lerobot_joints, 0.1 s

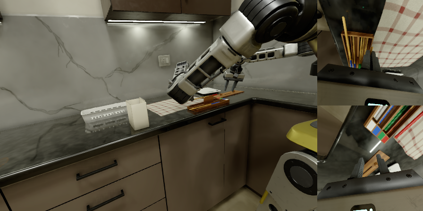R joints 74 24 -83 73 -119 70 74, 602 -113 923, 37 5 -93, 35 92 19, 37. L joints 45 29 -36 82 55 -86 130, 555 182 913, 24 -30 -92, 96 23 18, 4. Torso joints 462. Camera -257 542 1139, 95 -18 -27, -21 -97 -11
{"right_j1.pos": 74.1, "right_j2.pos": 24.0, "right_j3.pos": -83.1, "right_j4.pos": 73.0, "right_j5.pos": -119.3, "right_j6.pos": 69.8, "right_j7.pos": 74.4, "right_grip.pos": 34, "left_j1.pos": 44.6, "left_j2.pos": 29.4, "left_j3.pos": -35.6, "left_j4.pos": 82.2, "left_j5.pos": 55.2, "left_j6.pos": -85.5, "left_j7.pos": 129.6, "left_grip.pos": 3, "t1.pos": 462.0}

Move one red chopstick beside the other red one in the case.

{"right_j1.pos": 73.9, "right_j2.pos": 24.6, "right_j3.pos": -85.1, "right_j4.pos": 70.6, "right_j5.pos": -123.1, "right_j6.pos": 61.9, "right_j7.pos": 62.6, "right_grip.pos": 34, "left_j1.pos": 44.4, "left_j2.pos": 29.6, "left_j3.pos": -35.4, "left_j4.pos": 82.5, "left_j5.pos": 55.2, "left_j6.pos": -85.4, "left_j7.pos": 129.7, "left_grip.pos": 0, "t1.pos": 462.0}
